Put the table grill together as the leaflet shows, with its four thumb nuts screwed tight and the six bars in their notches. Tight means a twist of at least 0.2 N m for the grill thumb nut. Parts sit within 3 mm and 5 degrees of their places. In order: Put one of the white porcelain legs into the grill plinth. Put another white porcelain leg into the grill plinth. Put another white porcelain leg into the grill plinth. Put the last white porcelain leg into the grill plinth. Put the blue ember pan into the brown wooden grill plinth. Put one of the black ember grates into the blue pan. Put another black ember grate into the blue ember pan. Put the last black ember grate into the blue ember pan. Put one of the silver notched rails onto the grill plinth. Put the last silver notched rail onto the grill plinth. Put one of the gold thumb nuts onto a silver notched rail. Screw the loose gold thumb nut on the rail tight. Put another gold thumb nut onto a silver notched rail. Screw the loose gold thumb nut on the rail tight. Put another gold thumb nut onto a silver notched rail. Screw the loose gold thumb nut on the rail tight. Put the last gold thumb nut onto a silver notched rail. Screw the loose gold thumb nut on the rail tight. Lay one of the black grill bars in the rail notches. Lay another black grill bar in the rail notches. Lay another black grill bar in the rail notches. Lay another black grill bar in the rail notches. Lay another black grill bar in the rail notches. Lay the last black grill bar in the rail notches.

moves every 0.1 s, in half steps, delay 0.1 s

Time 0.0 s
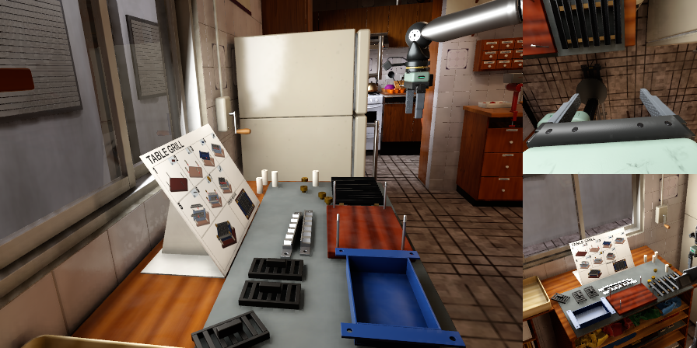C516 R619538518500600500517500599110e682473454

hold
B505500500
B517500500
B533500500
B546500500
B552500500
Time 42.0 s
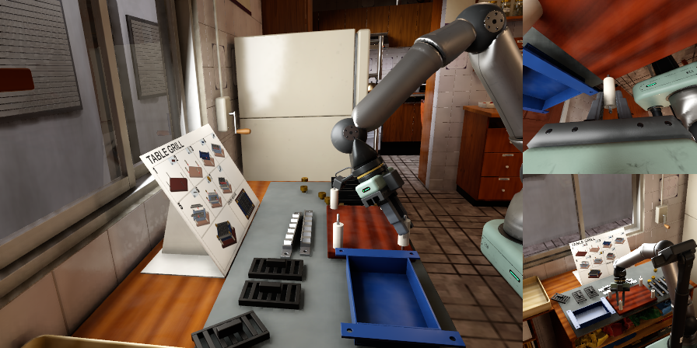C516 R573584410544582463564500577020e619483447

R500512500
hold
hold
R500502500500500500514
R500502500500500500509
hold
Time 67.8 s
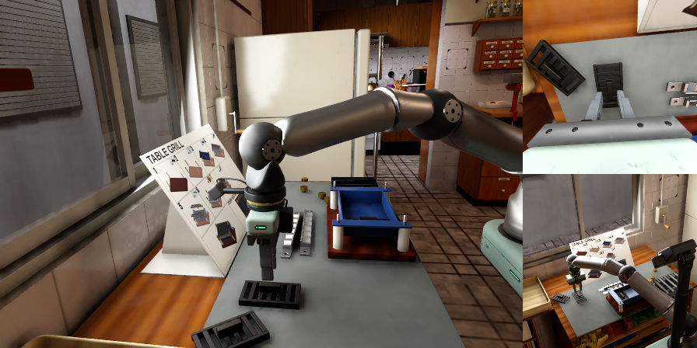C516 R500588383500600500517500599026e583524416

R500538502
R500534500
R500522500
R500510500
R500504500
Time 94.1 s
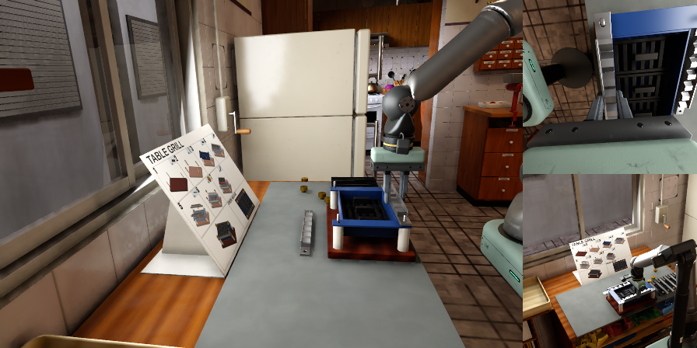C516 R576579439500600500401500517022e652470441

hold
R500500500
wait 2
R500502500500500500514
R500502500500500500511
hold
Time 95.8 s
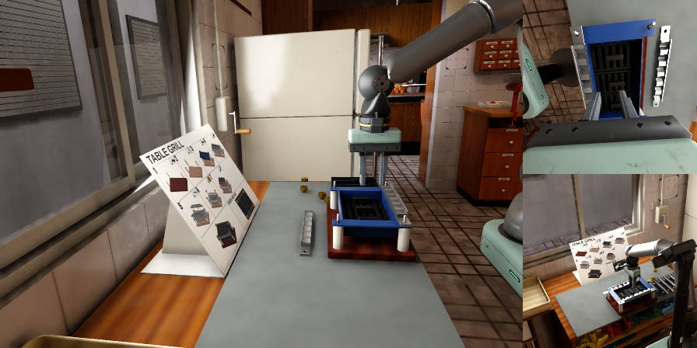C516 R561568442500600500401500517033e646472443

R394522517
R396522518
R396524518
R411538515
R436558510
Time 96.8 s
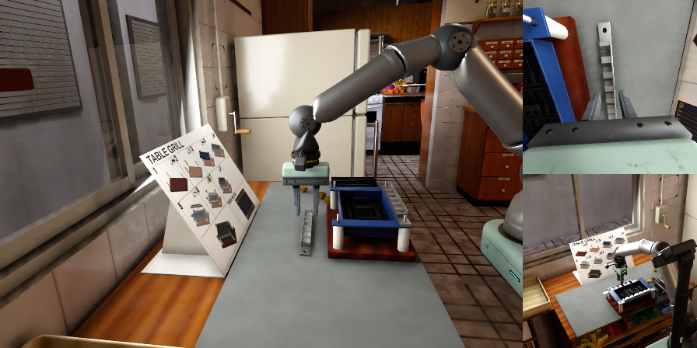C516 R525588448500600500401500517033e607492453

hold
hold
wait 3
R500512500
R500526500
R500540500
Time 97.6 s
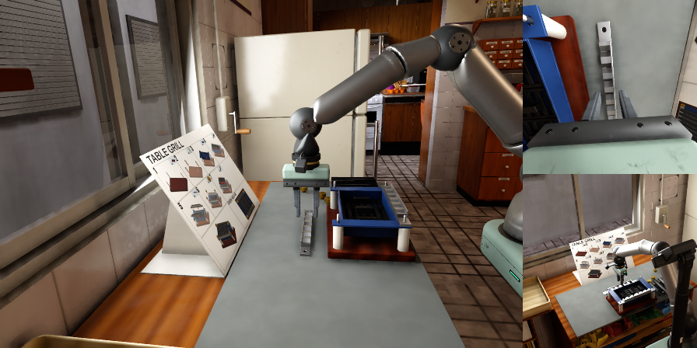C516 R525590448500600500401500517033e607492453

R502544500
R502536500
R500524500
hold
hold
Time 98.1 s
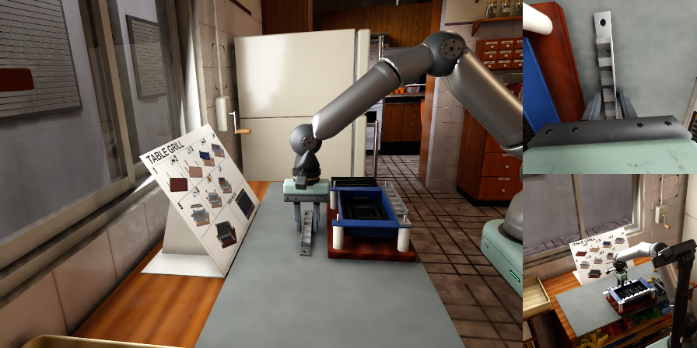C516 R525599448500600500401500517033e604495454

R500500498
hold
R500500500
hold
R500500500502500500482
hold
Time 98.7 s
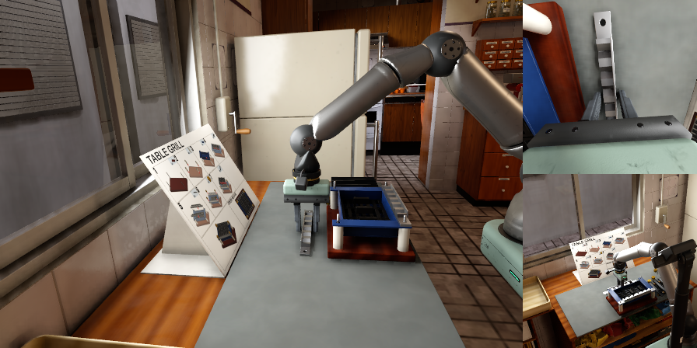C516 R525599448500600500401500517033e604495454

hold
hold
R500490500
R500476500
R500458500500500500490
R500446500
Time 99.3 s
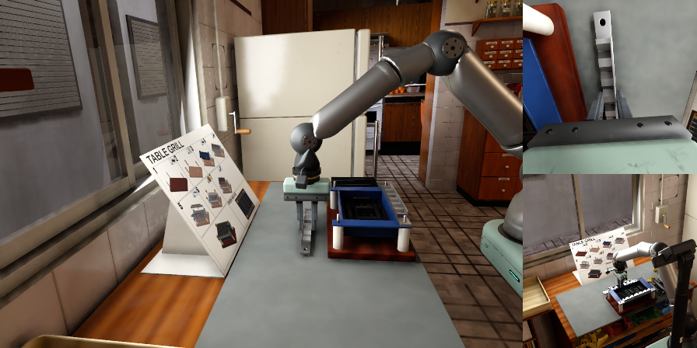C516 R525597448500600500401500517022e604494453

R498454500
R500478500
hold
R500498502
hold
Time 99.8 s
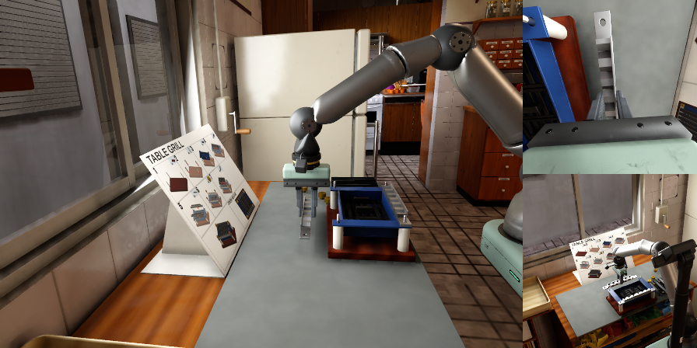C516 R525588448500600500401500517022e607492453

hold
hold
R510480508
R525460518
R539438529
R546424535498500500500
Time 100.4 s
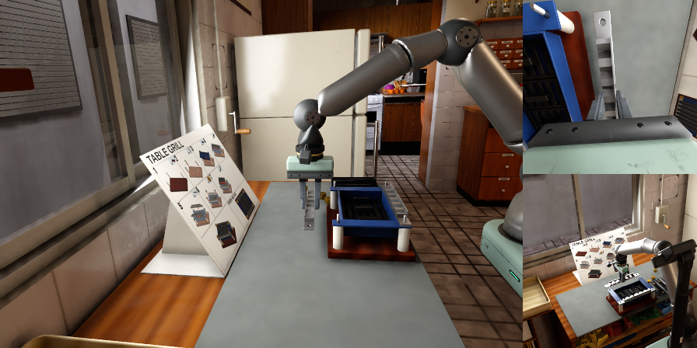C516 R529583451500600500401500517022e611489453

R546426535
R537444529
R523478517
R512506509
R503510503
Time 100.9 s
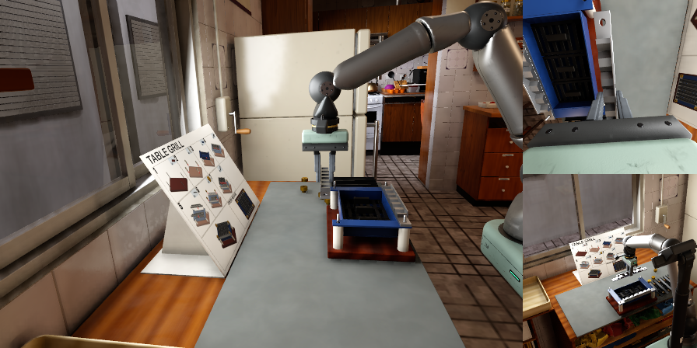C516 R538570458500600500401500517022e624481454

hold
hold
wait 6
R506500481
R513500462
R516498446
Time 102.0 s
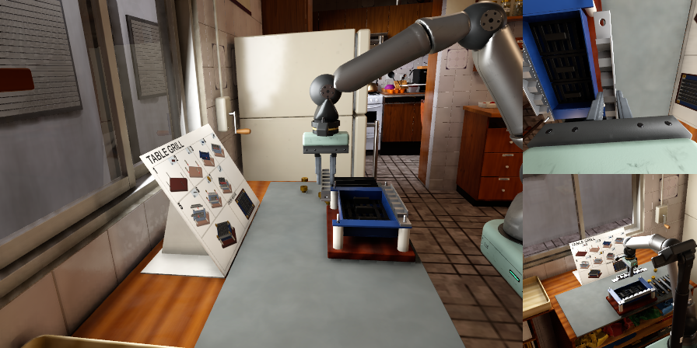C516 R539571457500600499401500517022e624481453

R518502445
R515508460
R509516477
R502520492
R500522498
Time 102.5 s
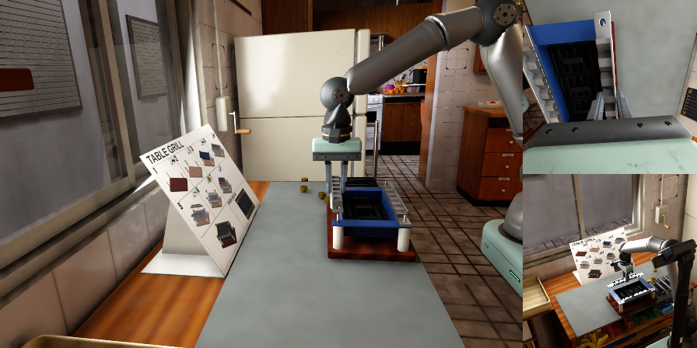C516 R543573445500600500401500517022e626479449

R500520500
R500518500
R500510500
R500502500
hold
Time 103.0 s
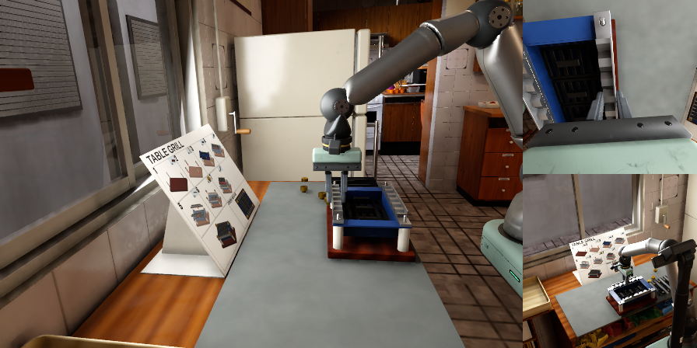C516 R543579445500600500401500517022e624480450

hold
R500502500
R500504500
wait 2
R500502500498500500518
hold
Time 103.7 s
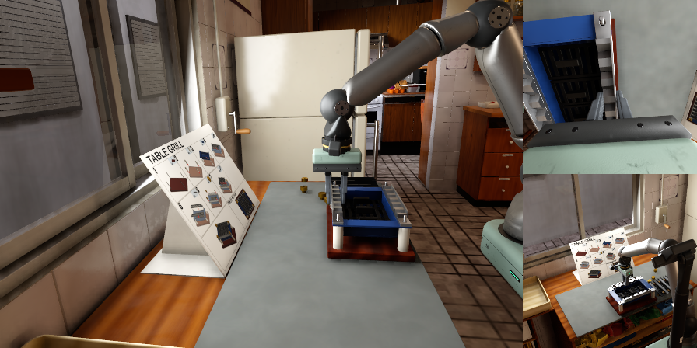C516 R543579445500600500401500517022e624480450

hold
hold
R500498500
R500482500
R500460500
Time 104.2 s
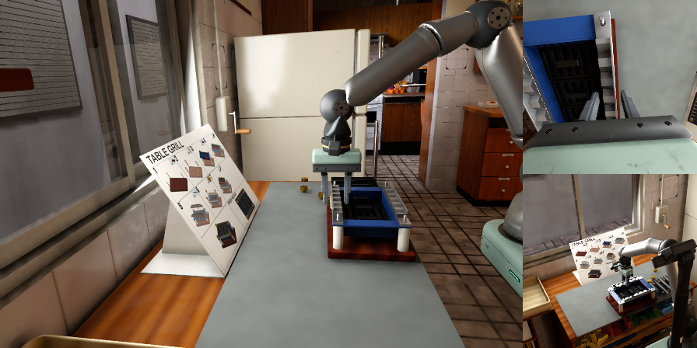C516 R543579445500600499401500517040e624480450

R500436502
R498424508500498500500
R496440526500492500500
R494466548500486500500
R490496574500478500500
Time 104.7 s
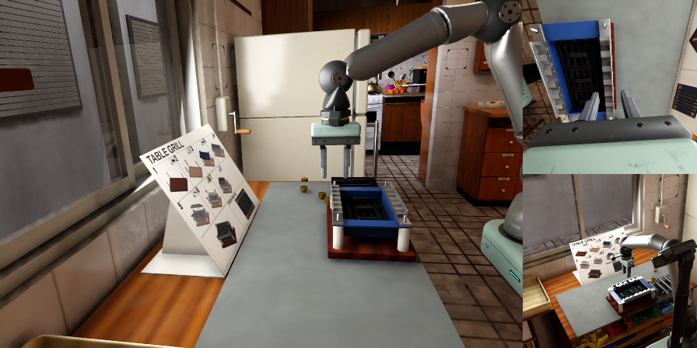C516 R542563449500600499401500513040e629478449

R486514589500474500500
R487524595500472500500
R487524595500472500500
R487524597502472500500
R487524597502472500500
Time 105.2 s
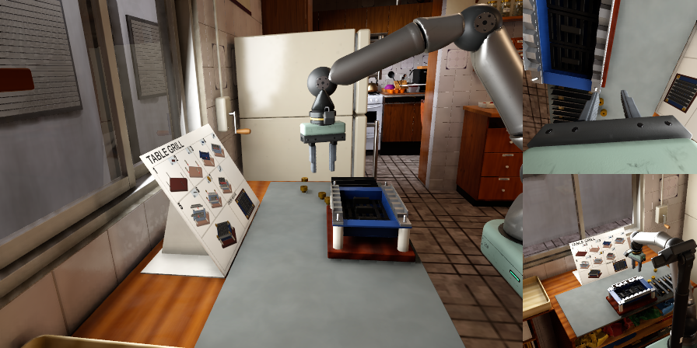C516 R539567474500600499401500487040e625482459

R487524595500472500500
R487524597500472500500
R485524597502472500500
R485524595502472502500
R487524595500472502500
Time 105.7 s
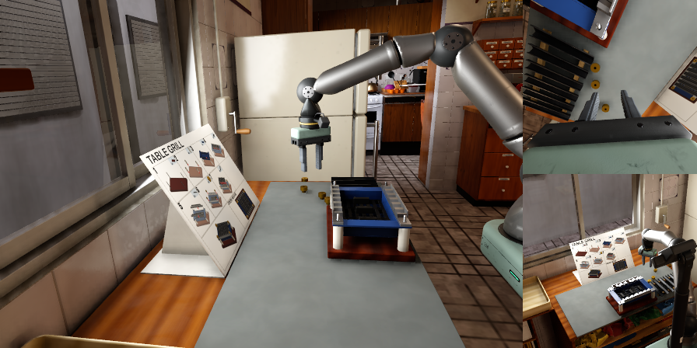C516 R535574501501600500408501460040e618490472

R487526594500474500500
R490538574502478500500
R492548554502484500500
R495546530500492500500
R498540510
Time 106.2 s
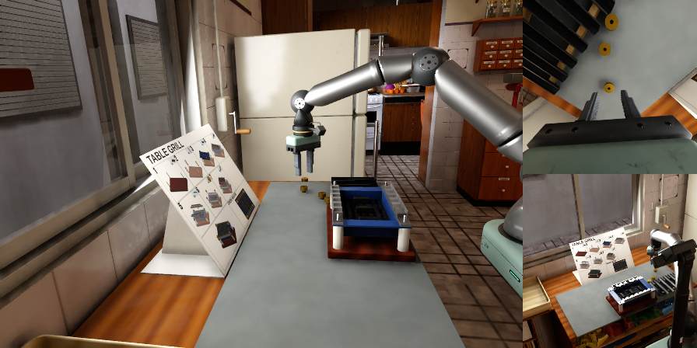C516 R532584521501600500418500443040e612502485

R500522500
hold
hold
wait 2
R502518498
R502534498
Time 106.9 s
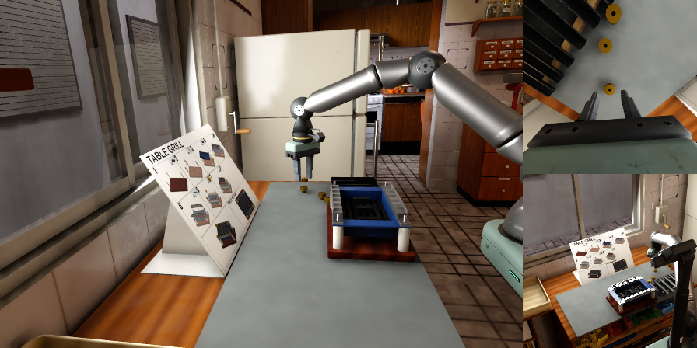C516 R532588522500600500418500442040e611504487

R500538500
R500530500
R500518500
hold
hold
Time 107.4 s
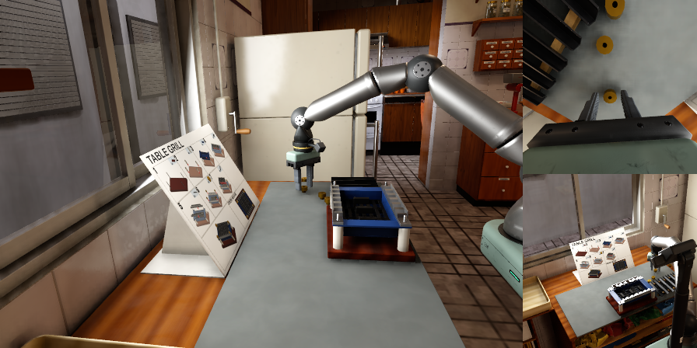C516 R532596522500600500418500442040e610506488

hold
hold
R500500500500500500475
hold
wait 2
R500496500
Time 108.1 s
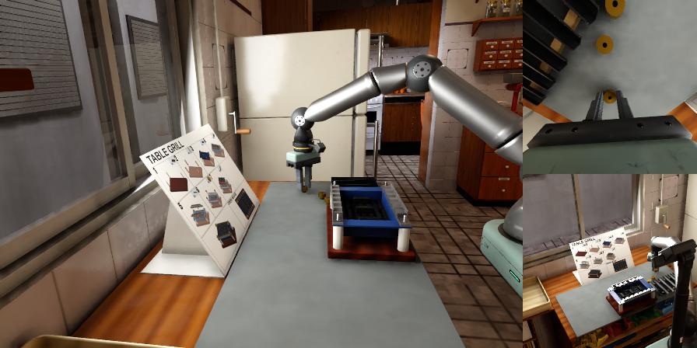C516 R532596522500600500418500442023e610506488

R500482500
R500466500
R500454500
R500452500
R500468500
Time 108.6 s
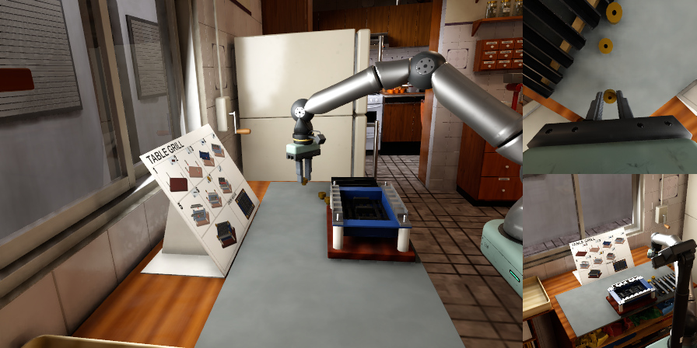C516 R532588522500600500418500442023e611504487

hold
hold
hold
R504490482500496500500
R510480463500494500500
R519468441500492500500
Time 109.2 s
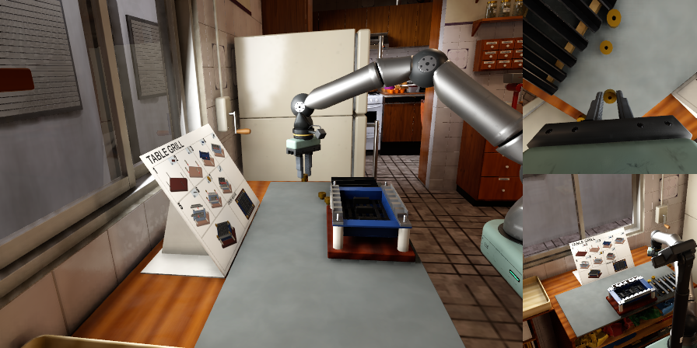C516 R533585520500600500419500441023e613502486

R525458424500488500500
R529452416500486500500
R529452414500488500500
R527454414498488500500
R528452412498486500500
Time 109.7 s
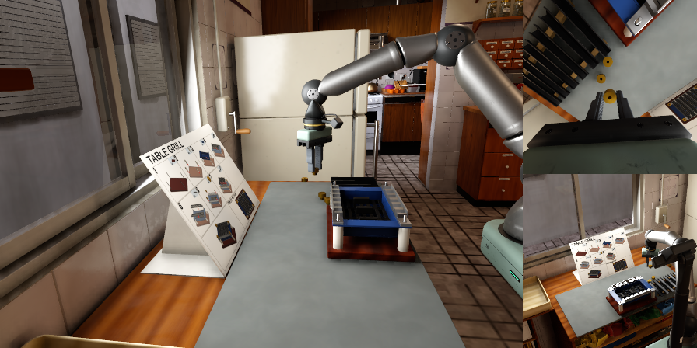C516 R539574500500600501426500433023e622488474

R527452414500486498500
R527454416500488498500
R524466428498490500500
R521482443498492500500
R512504466498494500500
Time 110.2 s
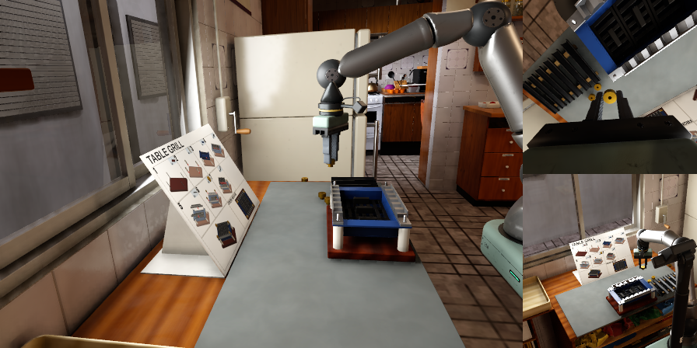C516 R547562477500600500434500425023e633479462

R503520484
R501518496
hold
R500500500
hold
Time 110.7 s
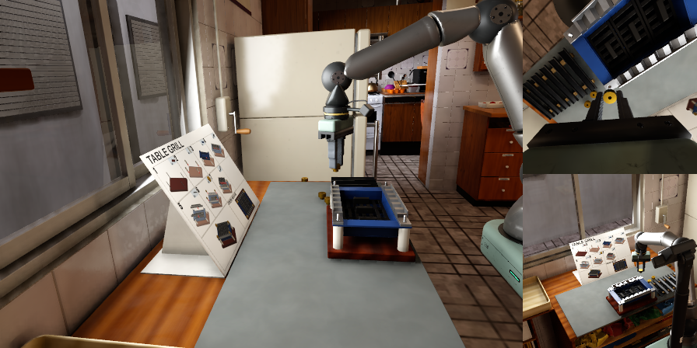C516 R548564472500600499436500423023e634478460

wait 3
R498514502
R498528502
R498530502
R500526502
R500522502
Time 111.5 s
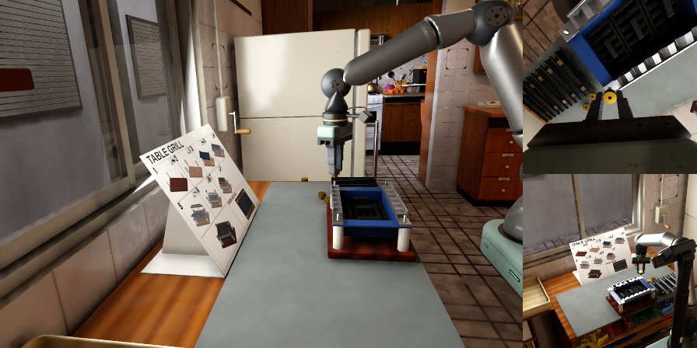C516 R548569472500600499436500423023e632479461

R500518502
R500514500
R500514500
hold
hold
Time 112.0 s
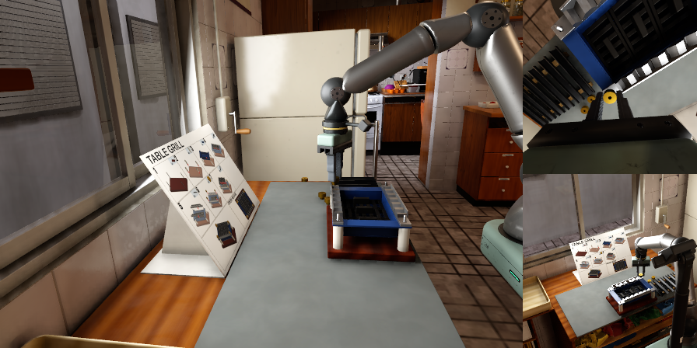C516 R548574472500600499436500423023e631480463

hold
R500500500500504500500
R500502500500514500500
R500502500500550500500
R500502500502588500500
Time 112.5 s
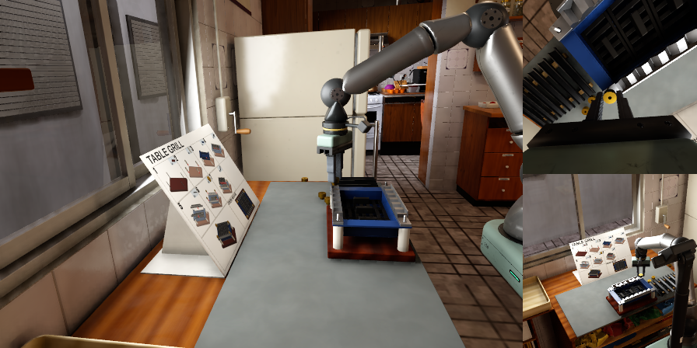C516 R548574473500600499432500426023e630480462

R500502500502604498500
R500502500500608498500
R500502500500608500500
R500502500500606500500
R500502500500606498500
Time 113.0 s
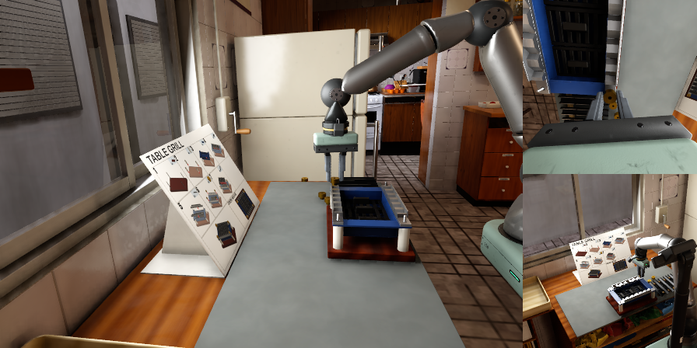C516 R548574472500600500401500512023e629479458

R500502500500608498500
R502502500500608500500
R502502500500606500500
R502502500500606498500
R502502500500608498500
